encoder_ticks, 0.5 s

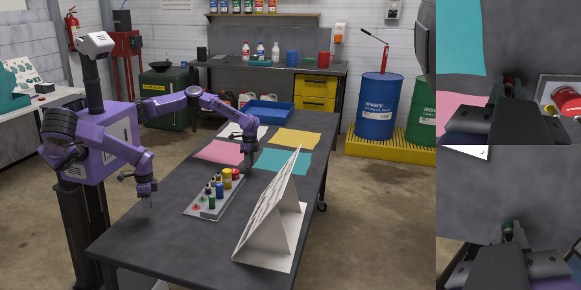R joints 140 32 39 136 -54 -59 68, 337 -131 54, 1 0 -100, 44 -90 0, 23. L joints 105 51 62 76 -50 -91 39, 585 366 46, 0 0 -100, -15 -99 0, 23. Torso joints 672. Base. Camera 1033 -1098 817, -35 85 -40, 93 37 -2
3637,2412,2494,3597,1431,1380,2820,23,3238,2631,2754,2911,1482,1011,2492,23,672,0,0,2048

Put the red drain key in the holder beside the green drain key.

3557,2253,2606,3377,1575,1324,2815,0,3318,2689,2744,3023,1501,951,2562,13,672,0,0,2048
